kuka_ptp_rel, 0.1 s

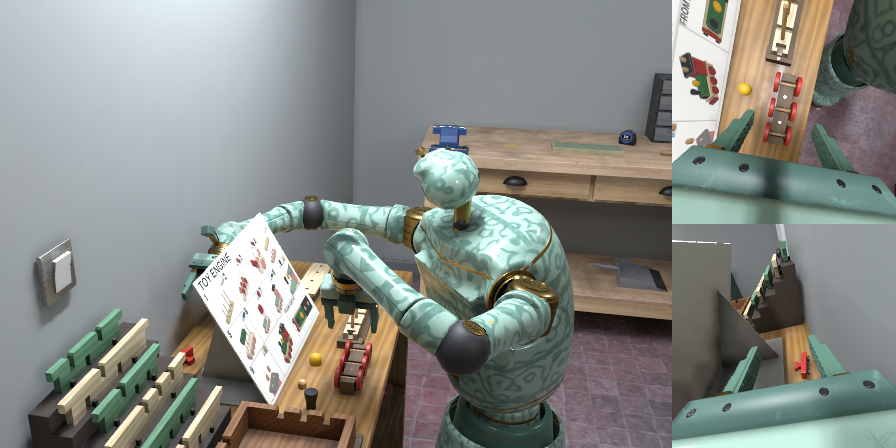R joints 112 43 -91 77 -43 34 -66, 752 -129 139, 50 82 -27, 85 -53 0, 65. L joints 120 38 -75 106 -99 117 -87, 478 104 135, -19 -29 -94, -84 54 0, 80. Torso joints 127. Base. Camera 964 1309 843, -33 -88 -35, -94 35 1

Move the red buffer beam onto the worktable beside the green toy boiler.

R: PTP_REL {A1 -0.27, A2 -0.88, A3 -0.84, A4 -0.60, A5 -0.55, A6 -0.64, A7 0.71}
